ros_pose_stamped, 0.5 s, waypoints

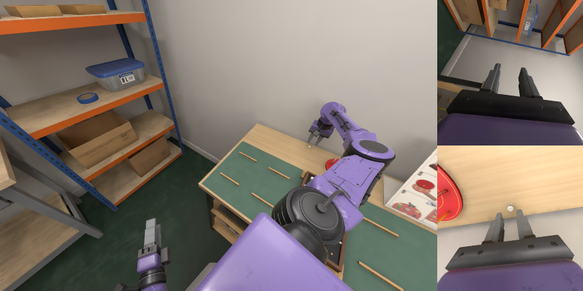R 183 -857 58, 3 -14 -99, 98 17 1, 29. L 368 0 89, 90 -42 -8, 7 -3 100, 40. Base. Head -43 45. Camera 109 -55 624, 52 -48 -71, -68 -73 0
right_pose: {position: {x: 0.1826, y: -0.8571, z: 0.0585}, orientation: {x: 0.641, y: 0.764, z: -0.044, w: 0.057}}
right_gripper: {position: 0.0295}
left_pose: {position: {x: 0.3682, y: -0.0005, z: 0.0894}, orientation: {x: 0.620, y: 0.395, z: 0.362, w: 0.573}}
left_gripper: {position: 0.0400}
base: {forward: 0.0000, left: 0.0000, turn_left: 0.000}
head: {pan: -0.751, tilt: 0.786}

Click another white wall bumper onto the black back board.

right_pose: {position: {x: 0.1845, y: -0.8637, z: 0.0173}, orientation: {x: 0.641, y: 0.764, z: -0.042, w: 0.056}}
left_pose: {position: {x: 0.3686, y: -0.0008, z: 0.0893}, orientation: {x: 0.620, y: 0.395, z: 0.362, w: 0.573}}
base: {forward: 0.0001, left: 0.0000, turn_left: 0.000}
head: {pan: -0.750, tilt: 0.786}
